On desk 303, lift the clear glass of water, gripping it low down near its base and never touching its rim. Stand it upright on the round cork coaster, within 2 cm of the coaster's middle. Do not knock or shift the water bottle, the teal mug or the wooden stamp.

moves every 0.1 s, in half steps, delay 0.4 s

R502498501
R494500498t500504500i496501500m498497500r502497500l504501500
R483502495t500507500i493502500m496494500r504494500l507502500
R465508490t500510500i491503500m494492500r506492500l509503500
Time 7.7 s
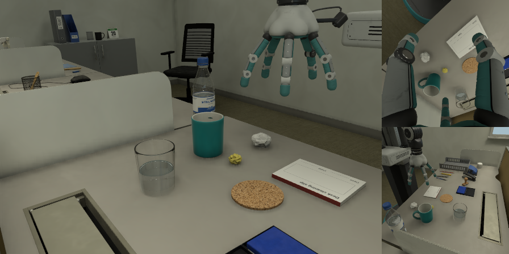C520 R552537417500600500419500442158t500410647i585472647m553573647r447573647l415472647e616400446

R447510482t500510500i491503500m494492500r506492500l509503500
R430514476t500508500i491503500m494492500r506492500l509503500
R418516474t500506500i490503500m494492500r506492500l510503500
R410518470t500505500i491503500m495493500r505493500l509503500
R411518469t500506500i496501500m498497500r502497500l504501500
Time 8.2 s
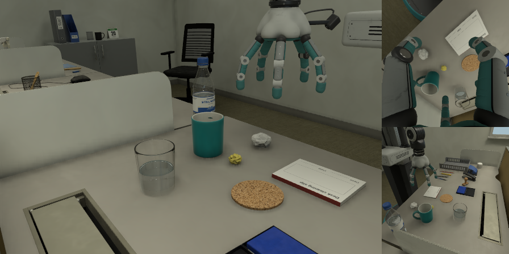C520 R547538416500600500419500442145t500420647i577475647m547565647r453565647l423475647e613402445

R413518469t500501500
R413516469t500506501i485505500m490487500r510487500l515505500
R411516469t500498500i499501500m500499500r500499500l501501500
R411518469t500501499m501501499r499501499
R410518470t500501499
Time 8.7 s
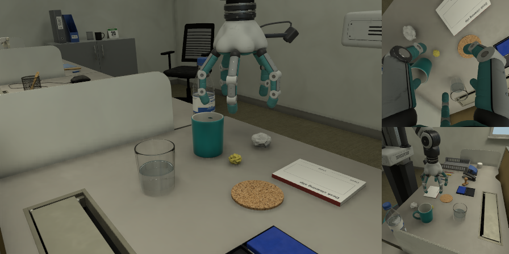C520 R523543407501600500419501442122t500430647i565479647m540556647r460556647l435479647e597414439

R412518471
R419516472
R427514473
R443510480
R462506488
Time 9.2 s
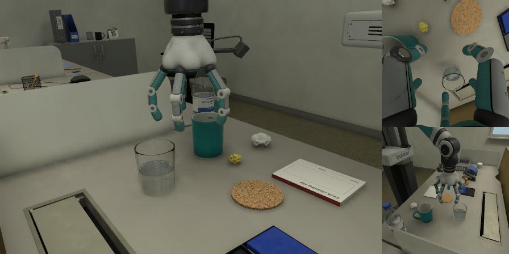C520 R498548399501600501419501442117t500432647i563480647m539553646r461553646l437480647e582434434

R479502493
hold
hold
hold
hold
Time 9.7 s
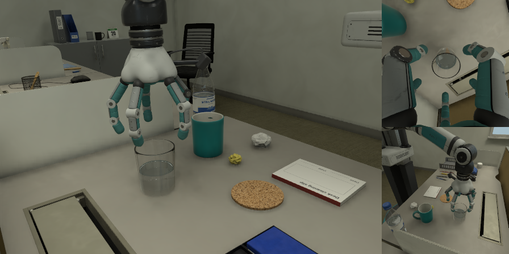C520 R482552393501600500419501442118t500433647i564480647m539554646r461554646l436480647e573458431

hold
hold
R504496502
hold
R504496502
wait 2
R504512500
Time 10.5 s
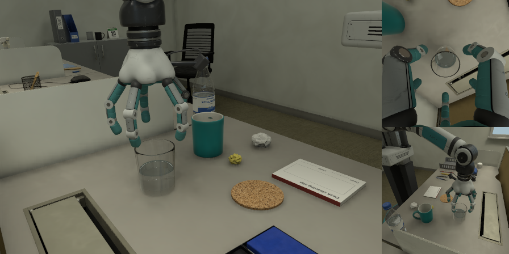C520 R482552393500600500419500442118t500433647i564480647m539554646r461554646l436480647e573460430

R504528500
R503546499
R502558501499500502500
R504568502
R504568502
R502560501
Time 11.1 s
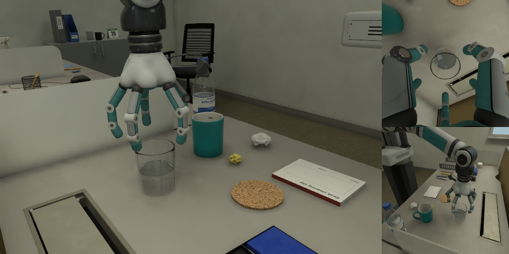C520 R482555393500600500419500442118t500433647i564480647m539554646r461554646l436480647e573462430

R502546501
R504532502
R506524501
R504512500
hold
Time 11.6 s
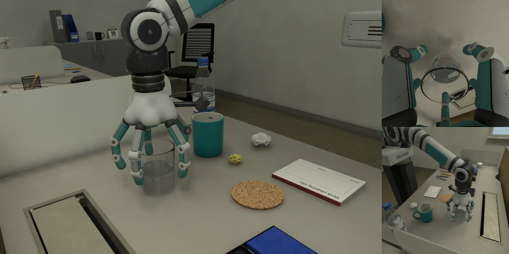C520 R482572393500600500419500442118t500433647i564480647m539554646r461554646l436480647e571475430

hold
hold
hold
hold
R506496502
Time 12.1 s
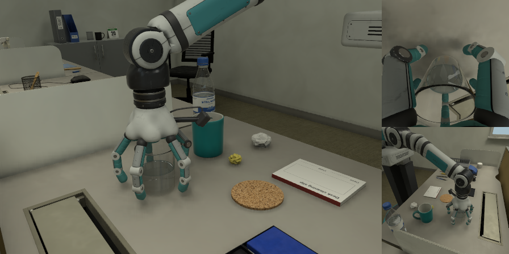C520 R482578393500600500419500442118t500433647i564480647m539554646r461554646l436480647e571480429

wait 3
Rt500506500i498501499m497497500r503497500l502501499
Rt500510500i494502499m495494500r505494500l506502499
Rt500512500i491503500m494492500r506492500l509503500
Ri490503500m494491500r506491500l510503500
Ri490503500m493491500r507491500l510503500
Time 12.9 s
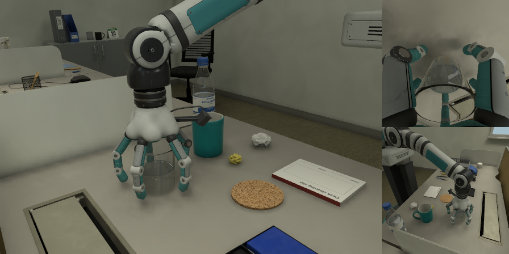C520 R482578393500600500419500442117t500433647i564480647m539554646r461554646l436480647e571479429

Rt500505500i489503500m493490500r507490500l511503500
Rt500508500i489503500m493490500r507490500l511503500
Rt500510500i489504500m493491500r507491500l511504500
Rt500511500i489504500m493491500r507491500l511504500
Rt500511500i489504500m494492500r506492500l511504500
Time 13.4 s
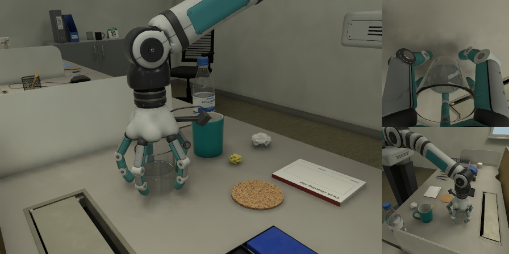C520 R482578393500600500419500442089t500446647i551484646m530542646r470542646l449484646e571479429

Rt500503499i496501499m498497499r502497499l504501499
Rt500509497i487504495m492488495r508489495l513504495
Rt500516494i478507491m486481490r514481490l523507491
Rt500518493i475508489m485478489r515478489l525508489
R504490502i476508490m485479490r515479490l525508490
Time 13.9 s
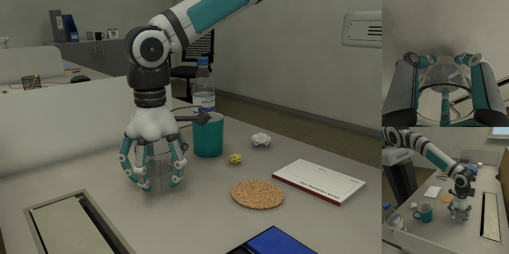C520 R482578393500600500419500442067t500457648i540487648m524533648r476533648l460487648e571479429

R506478502t500517494
R508460501
R516442498r514479490
R528432495
R545434491
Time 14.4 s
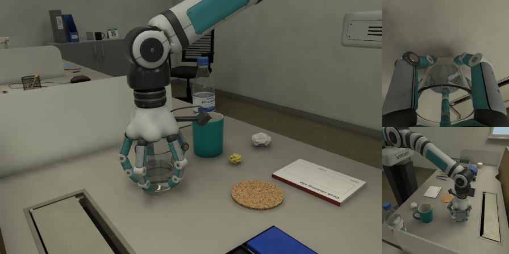C520 R482578393500600500419500442065t500458646i539488646m523532646r477532646l461487646e571479429

R564448488
R578462485
R588476483
R595488482
R597496483
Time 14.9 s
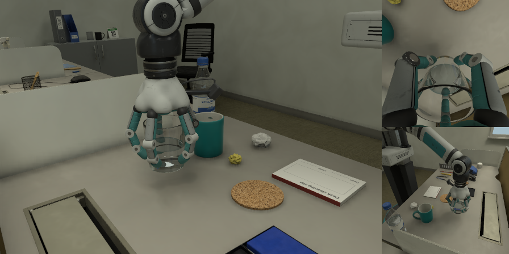C520 R489564391499600500419499442065t500458646i539488646m523532646r477532646l461487646e574459429

R597502483
R590506484
R580512486
R566516489
R546516494
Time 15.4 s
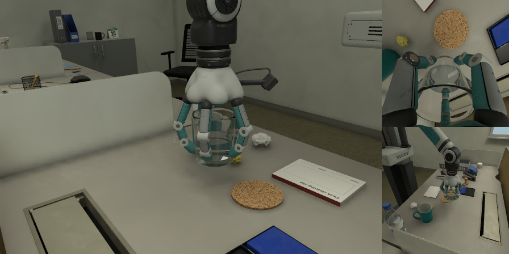C520 R513560386499600500419499442065t500458646i539488646m523532646r477532646l461487646e584437426

R525508498
hold
R502496501
hold
hold
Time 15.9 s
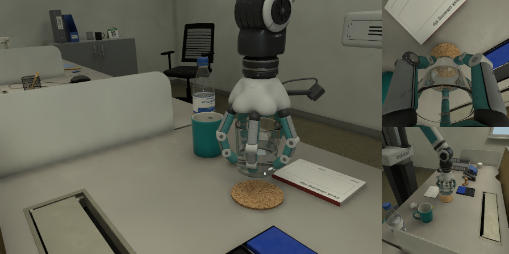C520 R531565383499600500419499442065t500458646i539488646m523532646r477532646l461487646e591429423

hold
hold
R500498500
hold
hold
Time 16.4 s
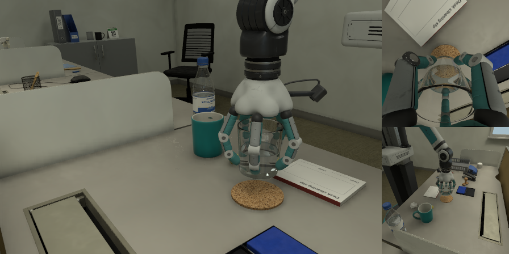C520 R531565383500600500419500442065t500458646i539488646m523532646r477532646l461487646e591429423

hold
R501504503
R500516500m486479490l524509490
R500530500
R502536501
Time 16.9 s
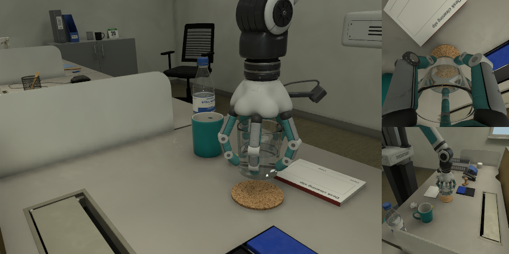C520 R531566383500600500419500442065t500458646i539488646m523532646r477532646l461487646e591430422

R502530501
R502522501
R502514501
R502510501
R502504501
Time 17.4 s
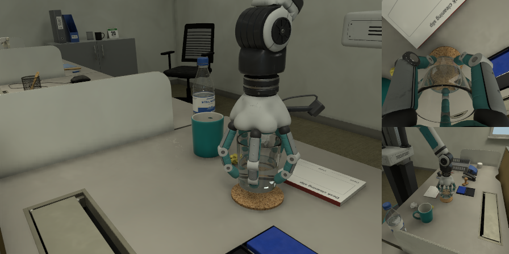C520 R531573383500600500419500442065t500458646i539488646m523532646r477532646l461488646e589434421

hold
hold
hold
R501498503t500513496i482506493m489484493r510484493l519507493
Rt500504499i494502498m496494498r504494498l507502498
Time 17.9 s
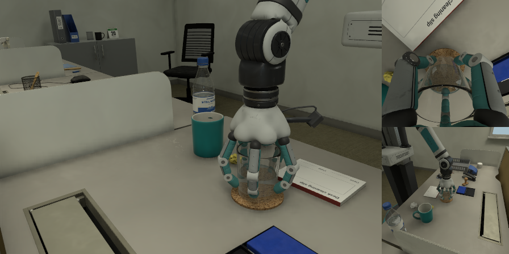C520 R531577382500600500419500442065t500458646i539488646m523532646r477532646l461488646e588437420

Rt500499500i500500501m500500501r500500501l499500500
Ri501500500m500501500r500501500
hold
Rt500499500m500500499r499500500l499500500
Rt500497500i502499500m501502500r498502500l498499500
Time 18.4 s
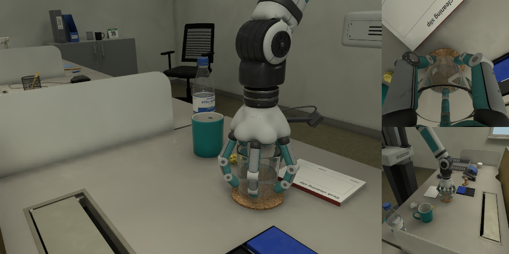C520 R531577383500600500419500442067t500457646i540487646m524533646r477533646l460487646e588437420

Rt500493500i507497500m505507500r494507500l493498500
Rt500491500i511496500m507509500r493509500l491497500
Rt500490500i511496500m508510500r493510500l490496500
Rt500489500i511497500m507509500r493509500l490496500
Rt500489500i510497500m507509500r493509500l489496500
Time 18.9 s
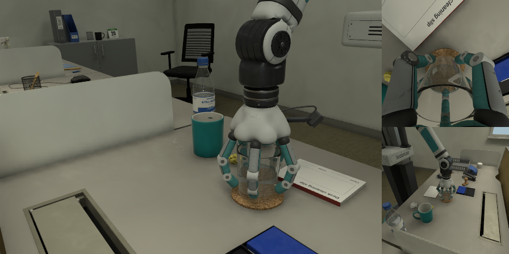C520 R531577383500600500419500442073t500454646i542487647m525535647r475535647l457486647e588437420

Rt500489500i510497500m506509500r493509500l489497500
Rt500494500
Rl496499500
Rm501501500
R502496501
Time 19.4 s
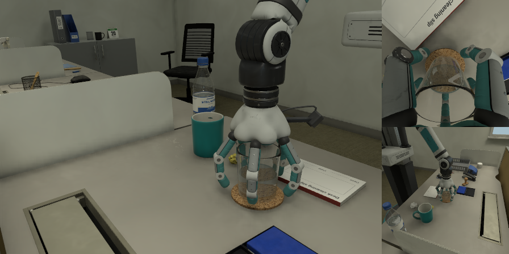C520 R531577383500600500419500442108t500437647i558481647m536550647r464550647l442481647e588437420

R502488501
R502476501
R499458502
R501444503
R500428500
R502420501
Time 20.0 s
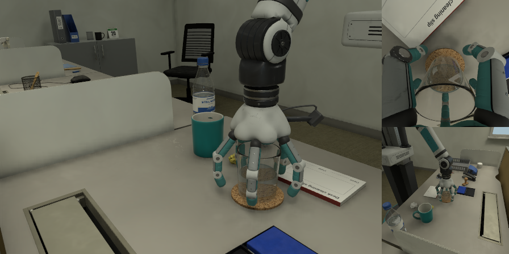C520 R531576383500600500419500442118t500433647i563480647m539554647r461554647l437480647e588437420

R502422501
R503432503
R509442508
R518448514
R527454518
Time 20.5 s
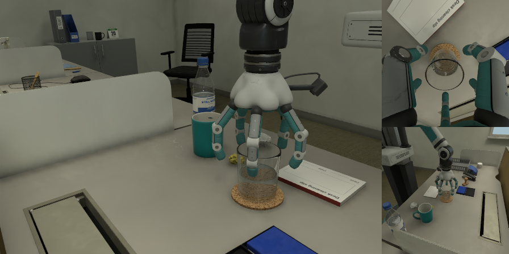C520 R531560382499600500419499442118t500433647i563480647m539554647r461554647l437480647e593427424

R534460523
R530472521
R522482516
R512492507
R505496504
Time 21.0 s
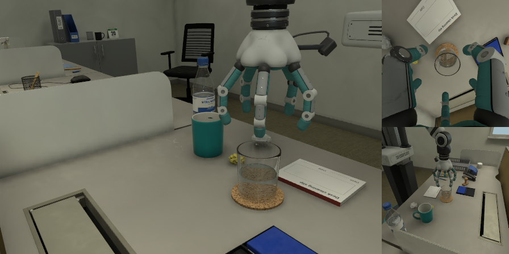C520 R534545385499600500419499442118t500433647i563480647m539554647r461554647l437480647e600416428

hold
hold
hold
hold
hold
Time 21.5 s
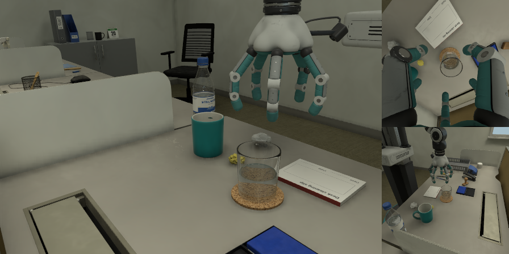C520 R539541388499600500419500442118t500433647i563480647m539554647r461554647l437480647e605412431

hold
hold
hold
hold
hold
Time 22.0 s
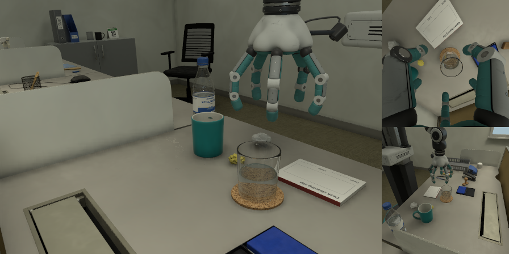C520 R539541388500600500419500442118t500433647i563480647m539554647r461554647l437480647e605412431

R502498501
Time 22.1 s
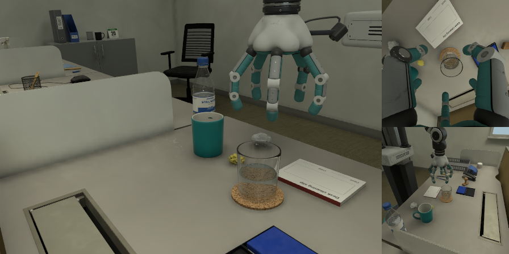C520 R539541388500600500419500442118t500433647i563480647m539554647r461554647l437480647e605412431

done
